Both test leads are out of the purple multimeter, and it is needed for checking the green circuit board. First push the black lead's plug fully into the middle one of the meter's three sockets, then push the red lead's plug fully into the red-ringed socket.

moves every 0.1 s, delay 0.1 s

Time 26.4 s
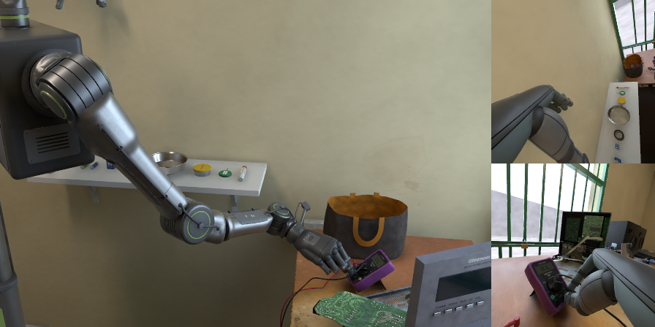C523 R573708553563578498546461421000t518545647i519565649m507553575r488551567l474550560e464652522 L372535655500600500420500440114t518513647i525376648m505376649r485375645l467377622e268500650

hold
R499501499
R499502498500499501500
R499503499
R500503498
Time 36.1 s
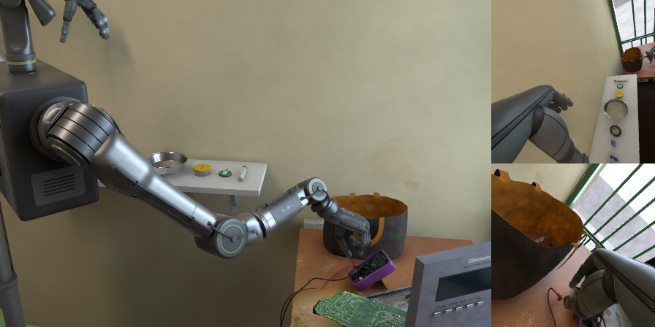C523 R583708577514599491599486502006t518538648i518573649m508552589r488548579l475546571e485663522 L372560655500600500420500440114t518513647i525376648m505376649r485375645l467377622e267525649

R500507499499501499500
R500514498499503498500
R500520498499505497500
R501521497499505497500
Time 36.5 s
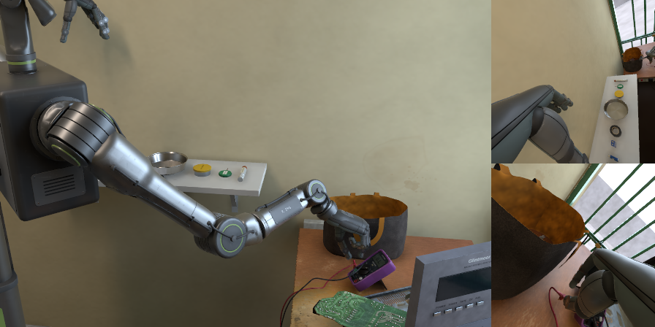C523 R583711576515598490599485501006t518538648i518573649m508552589r488548579l475546571e484663523 L372560655500600500420500440114t518513647i525376648m505376649r485375645l467377622e267525650

R501519497499504497500
R501516497
R501510498
R500505498
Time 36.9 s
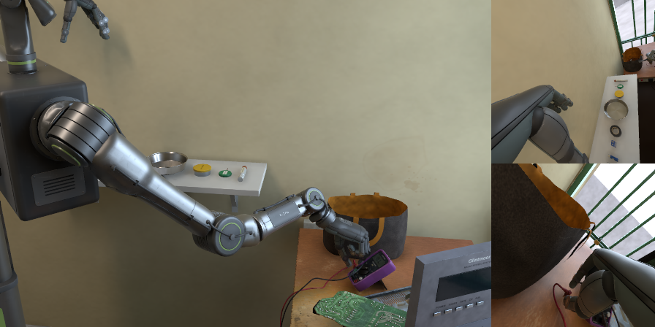C523 R584717576517598488598482497006t518538648i518573649m508552589r488548579l475546571e483663525 L372560655500600500420500440114t518513647i525376648m505376649r485375645l467377622e267525650

hold
hold
Rt500503500i500497500
Rt500506500i501494500
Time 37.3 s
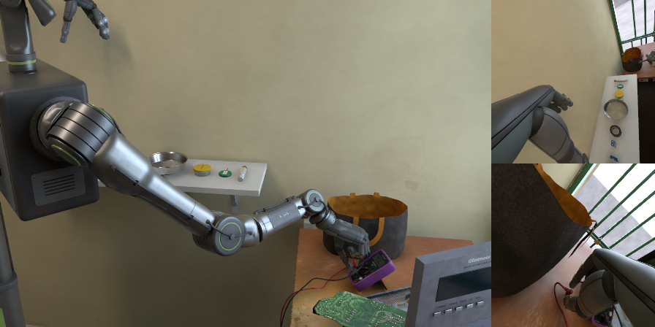C523 R584718576518598488598482497006t518538648i518573649m508552589r488548579l475546571e483663525 L372560655500600500420500440114t518513647i525376648m505376649r485375645l467377622e267525650

hold
Rt500506500i501494500
Rt500503500i501494500
Rt501508497i501492497m500500499r500500499l500500499
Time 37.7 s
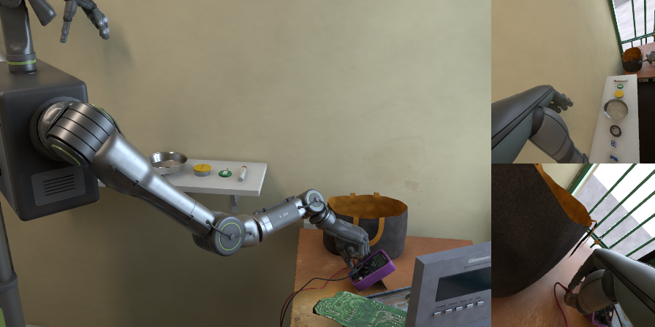C523 R584718576518598488598482497000t518543649i519568650m508552589r488548579l475546571e483663525 L372560655500600500420500440114t518513647i525376648m505376649r485375645l467377622e267525650

Rt501515494i502485493m500500496r500500496l500500497
Rt502523491i503480490l501500497
Rt502522492m500500496r500500496l501501497
Rm500500496r500500497l501501497
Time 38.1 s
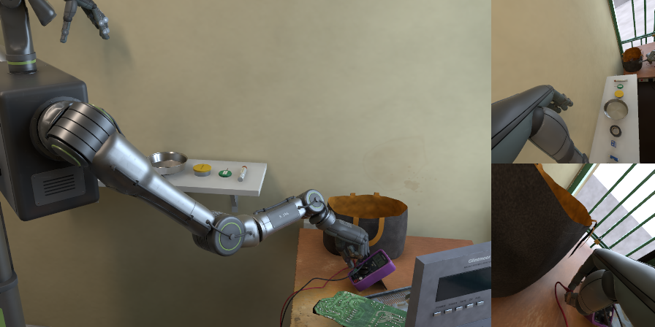C523 R584718576518598488598482497000t518545648i519566649m508552585r488548576l475546568e483663525 L372560655500600500420500440114t518513647i525376648m505376649r485375645l467377622e267525650

Ri504481492m500500496r500500497l501501497
Rm500500496r500500497l500501497
Rm500500496r500501497l500501497
Rt503517494i501484494m500500496r500501497
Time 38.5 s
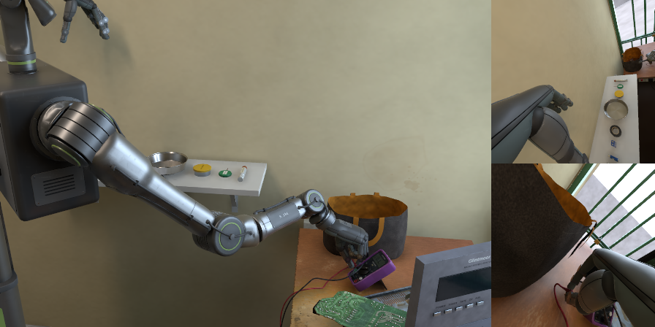C523 R584718576518598488598482497000t518545648i521566649m508552581r488548573l475548565e483663525 L372560655500600500420500440114t518513647i525376648m505376649r485375645l467377622e267525650

Rt504510497i499490497m500500496r500501497l500501497
Rt504508497i499492497m500500497r500501497
Rm500501497
Rr499501498l500501499
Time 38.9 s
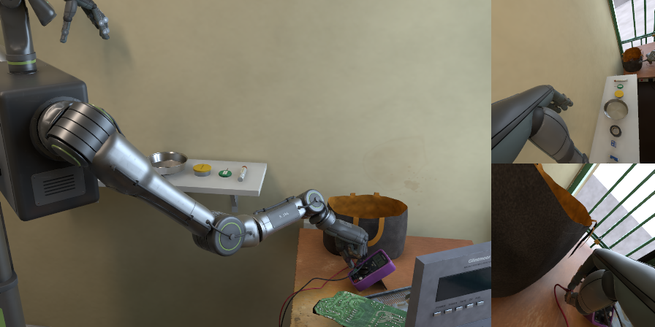C523 R584718576518598488598482497000t518545648i520566649m508552576r489549568l474549561e483663525 L372560655500600500420500440114t518513647i525376648m505376649r485375645l467377622e267525650

Rm500501499r499501498
hold
R499495499500498499500
R497487498499496498500
R494481498499491495500
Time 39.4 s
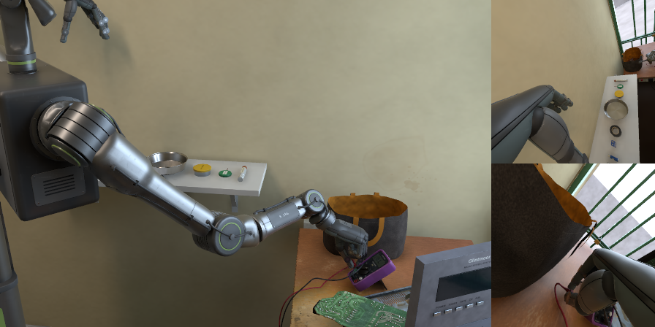C523 R584718576518598488598482497000t519545648i520566649m508553575r488550567l474550560e483663525 L372560655500600500420500440114t518513647i525376648m505376649r485375645l467377622e267525650

R491477497498487492500
R488479495497483489500t501510497i501491497r500501500
R486481493496481488500t501513496i501489496
R483485491496480487500t501515495i502487495
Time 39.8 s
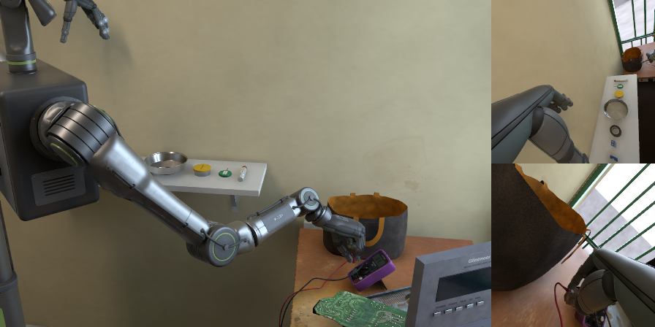C523 R582712576524596489597476506000t519545648i520566649m508553575r488550567l474550560e479669520 L372560655500600500420500440114t518513647i525376648m505376649r485375645l467377622e267525650

R482489489496480487500t501517494i502485494
R480493488496480487500t501518493i503483493
R480497486496480487500t501520492i503481492
R481500484496479487500
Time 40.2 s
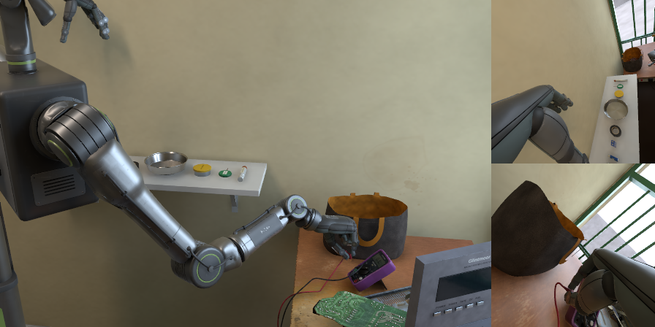C523 R577707573541591492588463530000t519545647i519566649m508553575r488551567l474550560e470677510 L372560655500600500420500440114t518513647i525376648m505376649r485375645l467377622e268525650

R482502483496479487500
R484504481496479487500
R486506480497480487500
R488508479497480487500
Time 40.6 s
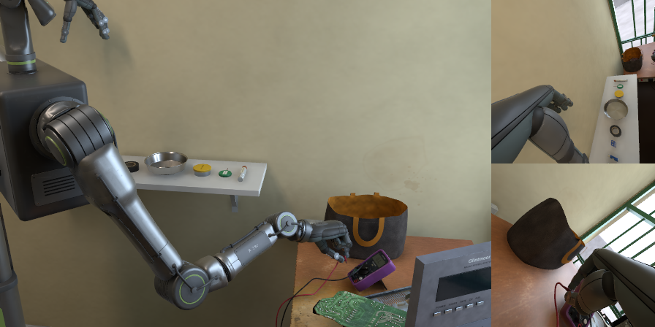C523 R572707568555584499573453551000t519546647i519566649m508553575r488551567l474550560e462684498 L372560655500600500420500440114t518513647i525376648m505376649r485375645l467377622e268525650

R489509478497480487500
R491509477497480488500
R493509477497481489500
R496508477497483490500
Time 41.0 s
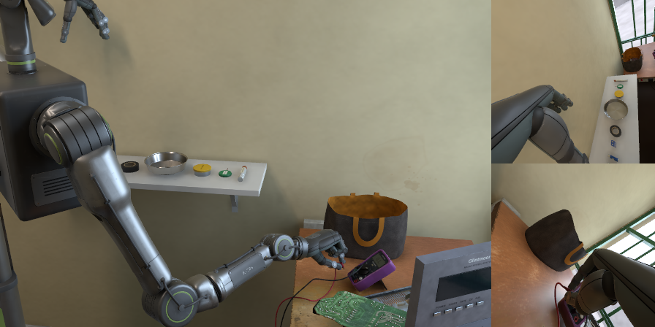C523 R569710563565575509553447566000t519546647i519566649m508553575r488551567l474550560e457686485 L372560655500600500420500440114t518513647i525376648m505376649r485375645l467377622e268525650

R499506477498487492500
R502504476499490494500
R505501478499494496500t501516494i503484494
R507498481t500510497i502490497r500501499
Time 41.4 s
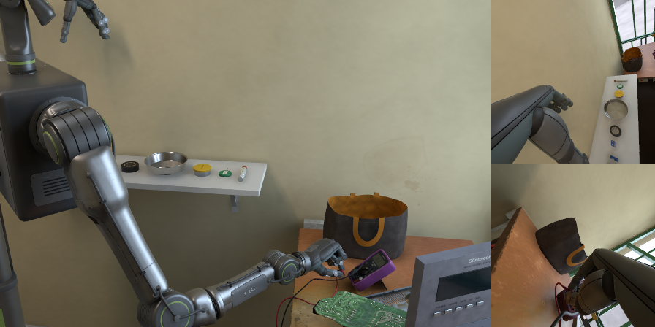C523 R569712557570569517537445575000t519546647i519566649m508553575r488551567l474550560e457685474 L372560655500600500420500440114t518513647i525376648m505376649r485375645l467377622e268525650

R509495485t500508498i501492498
R510494489i501491497
R510493492
R509494495t500510497
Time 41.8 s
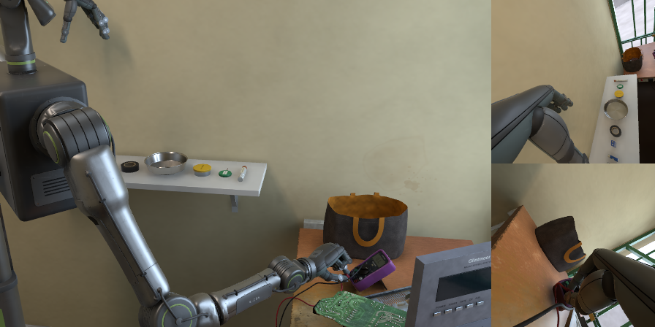C523 R571711551571568519533444576000t519545648i519566649m508553575r488552566l474550560e459683469 L372560655500600500420500440114t518513647i525376648m505376649r485375645l467377622e268525650

R506495497
hold
hold
hold
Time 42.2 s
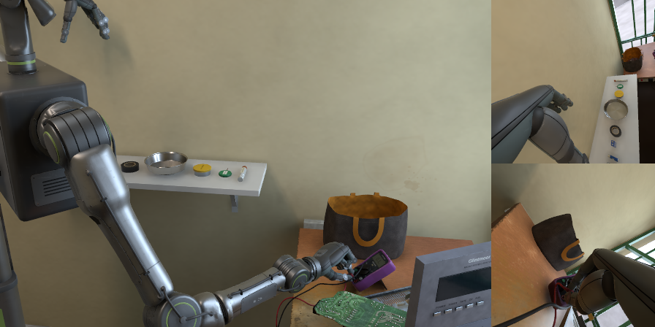C523 R574710550571568519533444576000t518545648i519566649m508553575r488552566l474550560e461682468 L373560655500600500420500440114t518513647i525376648m505376649r485375645l467377622e268525650

hold
R500500499502502500500
R500501500505506501500
R501502500506507501500
R501502500
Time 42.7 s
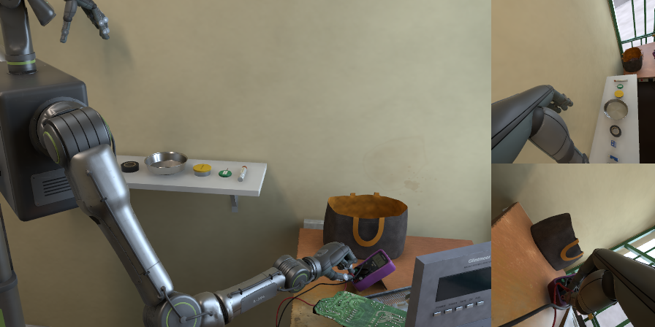C523 R574710550571568519533444576000t518545648i519566649m508553575r488552566l474550560e461682469 L372560655500600500420500440114t518513647i525376648m505376649r485375645l467377622e268525650

R502502500502503500500
R502503500
R502503500
R501504499
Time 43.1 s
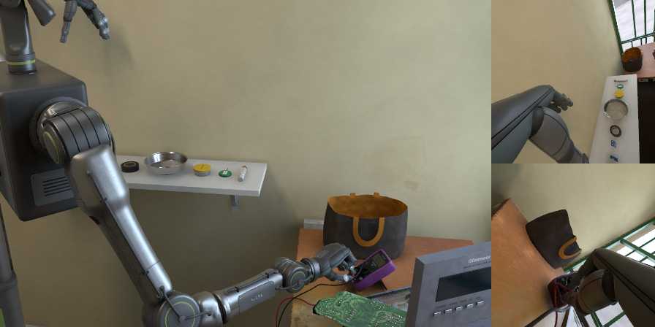C523 R575711550571568518538441571000t518545648i519566649m508553575r488552566l474550560e460683471 L372560655500600500420500440114t518513647i525376648m505376649r485375645l467377622e268525650

R501503499
R501503498
R501503498t501512496i502488496
R500503497t501514495i502486495
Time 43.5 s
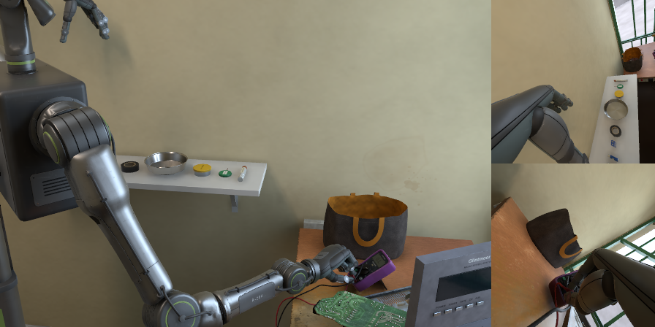C523 R575711550572567518538441571000t518545648i519566649m508553575r488552566l474550560e460683471 L372560655500600500420500440114t518513647i525376648m505376649r485375645l467377622e268525650

Rt501516494i503484494
R499503497t501518494i503482493
R499503497t502519493i504480492
R499504497t502520492i504479491
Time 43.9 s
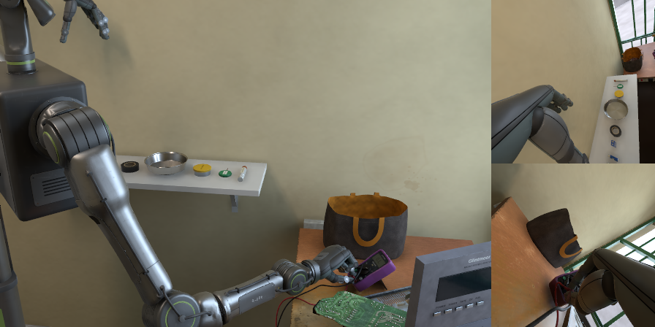C523 R575712550572567518538440571000t518546647i519566649m508553575r488552566l474550560e460683471 L372560655500600500420500440114t518513647i525376648m505376649r485375645l467377622e268525650

hold
hold
hold
R500503498
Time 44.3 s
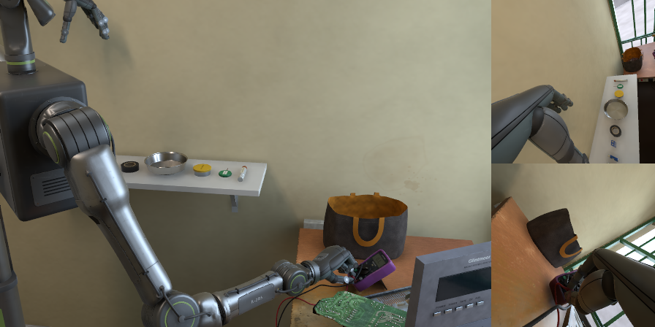C523 R575712550572567518538440571000t519547647i521566649m508553575r488552566l474550560e460683471 L372560655500600500420500440114t518513647i525376648m505376649r485375645l467377622e268525649

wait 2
R501503498499501502500t502523490i503475489
R502502498499501504500t504534483i505465481r500500501
R502501499498501505500t504535482i506463480
R503501499498501506500t505536482
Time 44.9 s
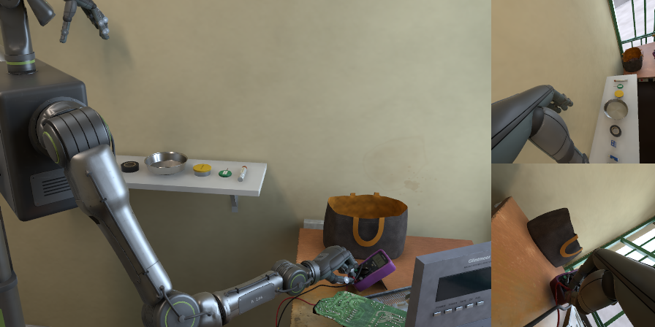C523 R575712550571568518539441571000t518547647i519566649m508553575r488552566l474550560e460683471 L372560655500600500420500440114t518513647i525376648m505376649r485375645l467377622e268525649

R504501500497501508500t505535482r500500499
R505501500496501511500
R507500500496502513500
R507501500496502513500
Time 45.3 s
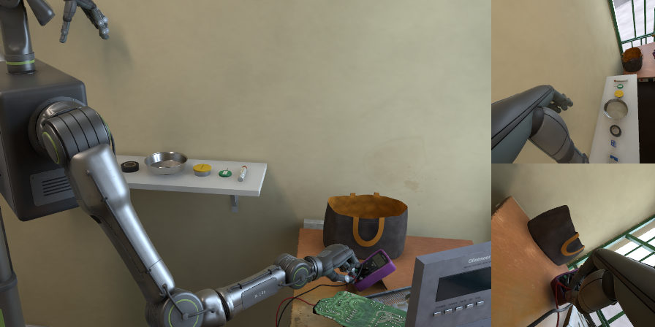C523 R576712550567573516543445572000t518548647i520566649m508553575r488551567l474550561e463682471 L372560655500600500420500440114t518513647i525376648m505376649r485375645l467377622e268525649

R506502500497502510500
R505503499
hold
hold
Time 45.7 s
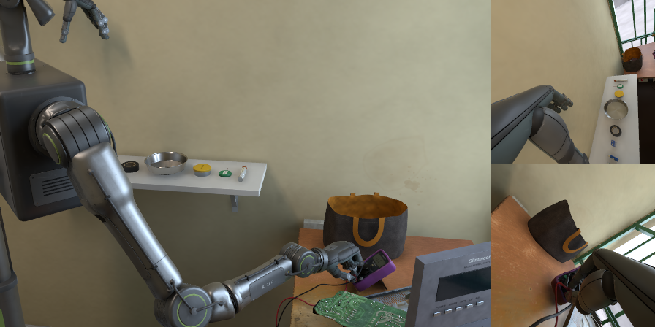C523 R577712550558581511551454573000t517548647i520566649m508553575r488551566l474550560e467680473 L372560655500600500420500440114t518513647i525376648m505376649r485375645l467377622e268525649

R502505498499500501500
hold
hold
hold
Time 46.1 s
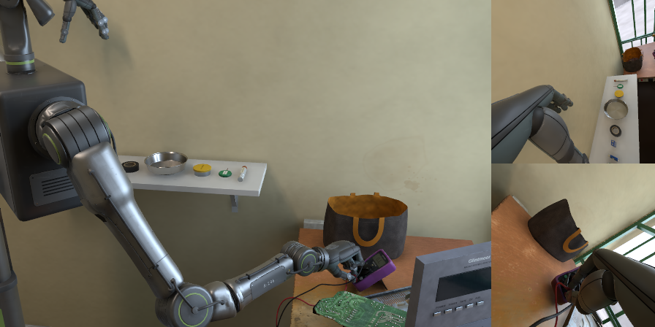C523 R577712550557582511551455573000t517548647i520566649m508553575r488551566l474550560e468679473 L372560655500600500420500440114t518513647i525376648m505376649r485375645l467377622e268525649

R503507498
R504510497
R505513497
R505515496
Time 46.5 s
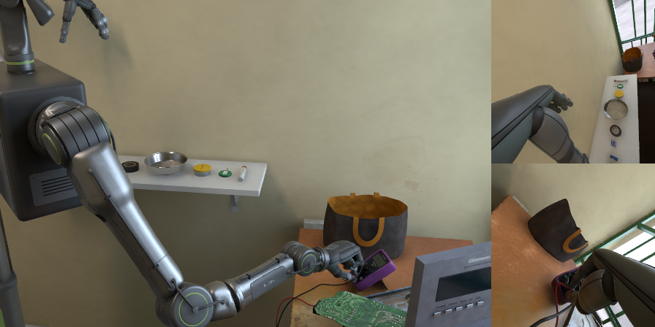C523 R577712550557581511551454573000t517549646i520566649m508553575r488551566l474550560e468679473 L372560655500600500420500440114t518513647i525376648m505376649r485375645l467377622e268525649

hold
R505514496
hold
hold
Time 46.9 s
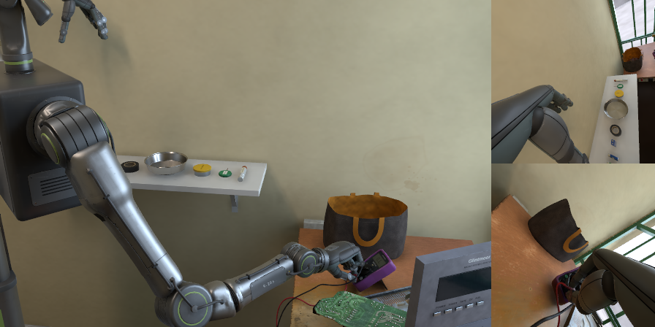C523 R577712551557581511551454573000t516550646i520567649m508553575r488551566l474550560e468679473 L371560655500600500420500440114t518513647i525376648m505376649r485375645l467377622e268524649

hold
R504514496502504501500
R504514496505508502500
R503515497508512502500
